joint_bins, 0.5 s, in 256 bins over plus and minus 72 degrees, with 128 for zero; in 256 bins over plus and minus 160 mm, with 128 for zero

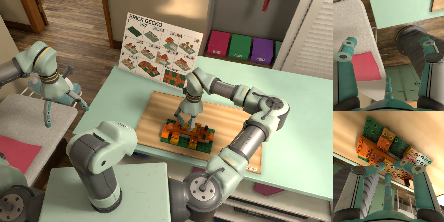R joints 93 51 -97 105 -113 100 -48, 466 -255 83, -9 10 -99, -35 -94 -6, 24, tips 0 -18 145, 20 10 146, -18 9 146. L joints 108 45 -89 109 -116 122 -67, 451 218 234, 0 0 -100, 0 -100 0, 142, tips 0 82 147, 71 -41 147, -71 -41 147. Torso joints 370. Base. Camera -209 -106 970, 65 -6 -76, -7 -100 2

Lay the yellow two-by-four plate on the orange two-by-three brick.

129 125 126 133 121 130 136 13 128 128 128 128 128 128 128 128 128 128 128 128 128 128 128 128 255 128 128 128 128 128 128 128 128 128 128 128 128 128
